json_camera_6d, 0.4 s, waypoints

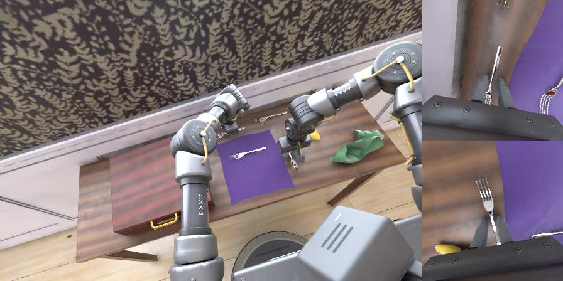R 320 53 927, 14 49 86, -96 27 1, 22. L 82 -40 1018, 12 40 91, 29 86 -42, 21. Base. Camera 883, -15 -49 -86
{"right": {"position": [0.320, 0.053, 0.927], "rotation": [0.230, 0.830, -0.507, -0.962, 0.271, 0.008], "gripper": 0.022}, "left": {"position": [0.082, -0.040, 1.018], "rotation": [0.948, -0.318, 0.015, 0.295, 0.859, -0.419], "gripper": 0.021}, "base": [0.000, 0.000, 0.000]}

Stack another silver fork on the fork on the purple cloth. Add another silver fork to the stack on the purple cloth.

{"right": {"position": [0.319, 0.053, 0.928], "rotation": [0.230, 0.831, -0.507, -0.962, 0.271, 0.008], "gripper": 0.000}, "left": {"position": [0.082, -0.040, 1.018], "rotation": [0.949, -0.316, 0.018, 0.294, 0.859, -0.420], "gripper": 0.000}, "base": [0.000, 0.000, 0.000]}
